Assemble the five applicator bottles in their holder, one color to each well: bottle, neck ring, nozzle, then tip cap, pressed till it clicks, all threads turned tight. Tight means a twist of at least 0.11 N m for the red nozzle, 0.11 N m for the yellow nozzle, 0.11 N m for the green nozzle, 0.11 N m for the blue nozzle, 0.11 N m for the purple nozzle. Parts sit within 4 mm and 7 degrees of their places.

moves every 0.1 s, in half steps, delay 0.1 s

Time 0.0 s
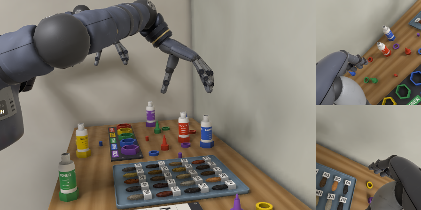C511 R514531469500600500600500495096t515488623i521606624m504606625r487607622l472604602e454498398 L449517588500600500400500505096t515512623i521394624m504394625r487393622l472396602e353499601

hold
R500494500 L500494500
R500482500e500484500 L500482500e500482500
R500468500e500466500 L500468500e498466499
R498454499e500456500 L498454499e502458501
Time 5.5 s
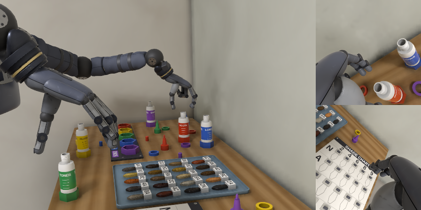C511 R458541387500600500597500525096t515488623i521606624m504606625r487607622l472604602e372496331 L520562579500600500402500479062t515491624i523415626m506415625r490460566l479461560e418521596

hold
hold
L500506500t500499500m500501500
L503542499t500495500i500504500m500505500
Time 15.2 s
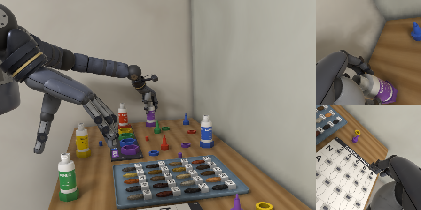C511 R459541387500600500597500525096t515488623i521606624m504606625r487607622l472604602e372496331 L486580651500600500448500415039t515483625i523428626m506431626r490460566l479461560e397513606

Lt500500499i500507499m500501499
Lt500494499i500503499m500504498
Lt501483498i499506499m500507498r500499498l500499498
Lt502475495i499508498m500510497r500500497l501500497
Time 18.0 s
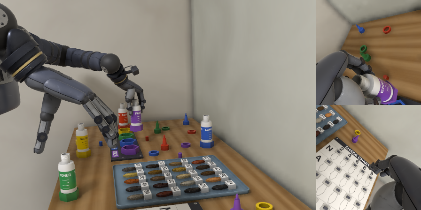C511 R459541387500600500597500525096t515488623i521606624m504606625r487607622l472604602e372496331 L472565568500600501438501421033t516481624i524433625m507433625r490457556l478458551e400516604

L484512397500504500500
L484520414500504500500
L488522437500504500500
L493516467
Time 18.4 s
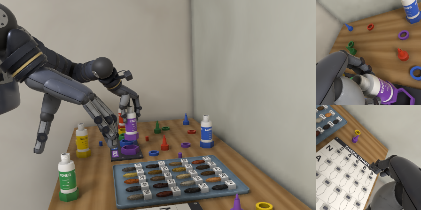C511 R459541387500600500597500525096t515488623i521606624m504606625r487607622l472604602e372496331 L468568548501600500436501423033t516481624i524433625m507433625r490457556l478458551e410531596

hold
hold
hold
L500500500
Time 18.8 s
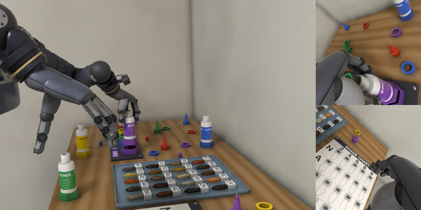C511 R459541387500600500597500525096t515488623i521606624m504606625r487607622l472604602e372496331 L468570545500600500435501424033t516481624i524433625m507433625r490457556l478458551e410532595

L500504500
L498510499
L497512501
L499512502
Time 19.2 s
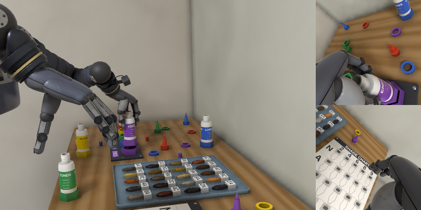C511 R459541387500600500597500525096t515488623i521606624m504606625r487607622l472604602e372496331 L468571545500600500435501424033t516481624i524433625m507433625r490457556l478458551e410533595

L499510502
L500510500
L500510500
L500512500
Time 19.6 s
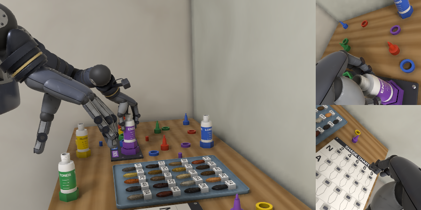C511 R459541387500600500597500525096t515488623i521606624m504606625r487607622l472604602e372496331 L468573546500600500435501424033t516481624i524433625m507433625r490457556l478458551e409533595

L498512499
L498512499
L500510500
L500510500
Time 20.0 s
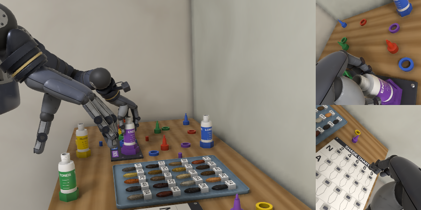C511 R459541387500600500597500525096t515488623i521606624m504606625r487607622l472604602e372496331 L467576546500600500435500424033t516481624i524433625m507433625r490457556l478458551e409534595

L500510500
L500510500
L500506500
hold
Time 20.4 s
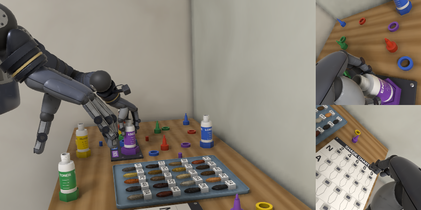C511 R459541387500600500597500525096t515488623i521606624m504606625r487607622l472604602e372496331 L468578546500600500435500424033t516481624i524433625m507433625r490457556l478458551e408535595

hold
L500502500t502484497i498508498m499507498
Lt500496500i500502500m500502500
Lt500501500i500499500m500499500
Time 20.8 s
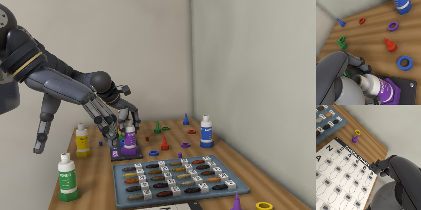C511 R459541387500600500597500525096t515488623i521606624m504606625r487607622l472604602e372496331 L468578546500600500435501424035t516482624i524432626m506433626r490457556l478458551e408535595

Lt500502500i500498500m500498500
L500496500t500503500i500496500m500496500
L500488500499502502500t500504500i500493500m500493500r500501501l500500501
L501470498500522500500t499511500i500485500m500484500r500502504l501502503e498466516
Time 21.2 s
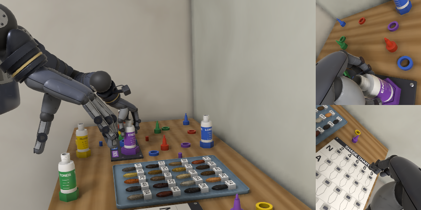C511 R459541387500600500597500525096t515488623i521606624m504606625r487607622l472604602e372496331 L468577545500600500435500424043t516486625i524428626m506429626r490457556l478458551e408534595

L503458493500544500500t499507500r500501503l501503504
L506456474500554500500t500503500r500501506l500501504
L512462453498556499500l500500503
L519470430498556499500t500499500l500500503
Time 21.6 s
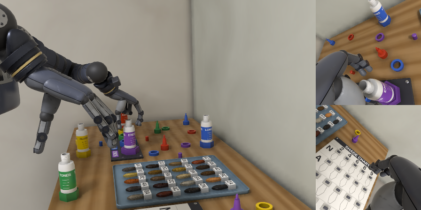C511 R458541388500600500597500525096t515488623i521606624m504606625r487607622l472604602e372496331 L469569540500600500412500452062t515492625i524415626m506415626r490459562l478460556e407526599

L524474411500554500500r500500502
L522480399500554500500r500500502l500500502
L518484398500556500500r500500502
L509488399498556499500l501500501
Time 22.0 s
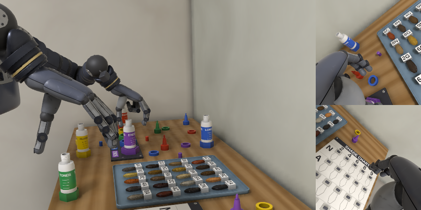C511 R459541387500600500597500525096t515488623i521606624m504606625r487607622l472604602e372496331 L474564519500600501400500492062t515492625i524415626m506415626r490459565l478460559e418532591

L503490398498554499500r500501501e551516457
L492494398500554500500l501501501
L481494400500556500500
L465496403498556499500
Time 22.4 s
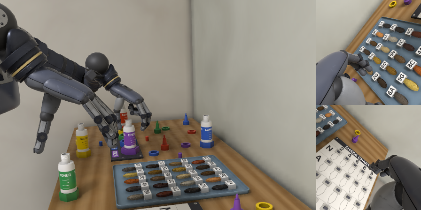C511 R459541387500600500597500525096t515488623i521606624m504606625r487607622l472604602e372496331 L472563498500600501406500533062t515492625i524415626m506415626r490460566l479461560e429536581

L452496408498554499500
L440498417498554499500
L431500424499554502500
L424500430499554502500
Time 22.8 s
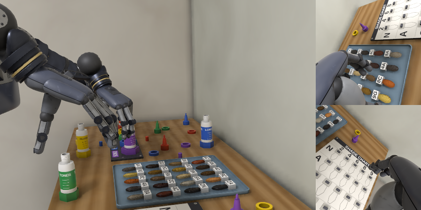C511 R459541387500600500597500525096t515488623i521606624m504606625r487607622l472604602e372496331 L460562479500600500427500568062t515492625i524415626m506415626r490460566l479461560e435540572

L419500437500556500500
L415500441498556499500e522504466
L416502446497554501500
L424502453499554502500
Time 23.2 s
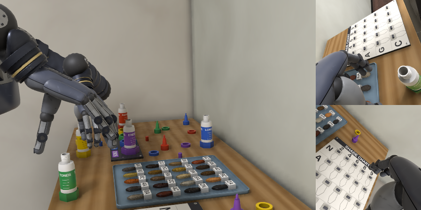C511 R459541387500600500597500525096t515488623i521606624m504606625r487607622l472604602e372496331 L442562466501600500460500592062t515492625i524415626m506415626r490460566l479461560e440541564

L437502463499552502500
L463500479499532502500
L488500493
hold
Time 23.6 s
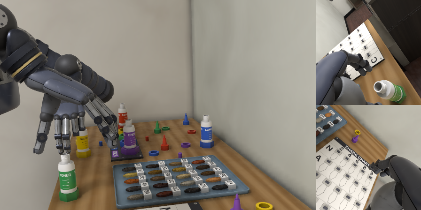C511 R459541387500600500597500525096t515488623i521606624m504606625r487607622l472604602e372496331 L433563461500600500484500599062t515492625i524415626m506415626r490460566l479461560e443541559

L501500503500500500500
hold
hold
L497542497t500496500i500504500m500504500
